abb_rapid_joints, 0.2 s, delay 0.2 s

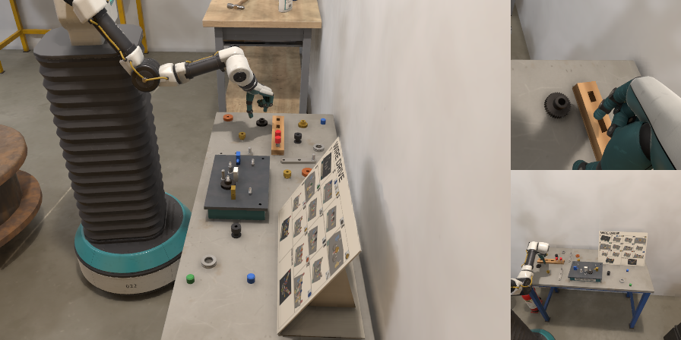R joints 26 5 80 27 -77 -37, 563 -205 890, -1 0 -100, 80 59 -1, 35, tips 15 12 125, 15 81 126, 6 43 75, -10 40 66, -21 39 60. Torso joints 443. Base. Camera 408 -1742 1696, 8 82 -57, 100 -9 0
MoveAbsJ [26.5,5.2,79.6,26.8,-76.6,-36.9], vmax, fine, tool0;
g_MoveTo 34.6;
Set_thumb [15.3,12.4,124.6];
Set_index [14.8,80.9,125.6];
Set_middle [6.5,43.2,74.6];
Set_ring [-10.1,40.3,66.0];
Set_little [-21.1,38.7,59.9];
Set_torso [443.2];
Set_base [0.0,0.0,0.0];

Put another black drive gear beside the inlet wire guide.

MoveAbsJ [32.0,-1.7,68.1,24.1,-73.3,-45.5], vmax, fine, tool0;
g_MoveTo 34.5;
Set_thumb [15.5,12.4,124.6];
Set_index [14.9,80.7,125.6];
Set_middle [6.5,43.2,74.7];
Set_ring [-10.1,40.2,65.3];
Set_little [-21.4,38.4,59.4];
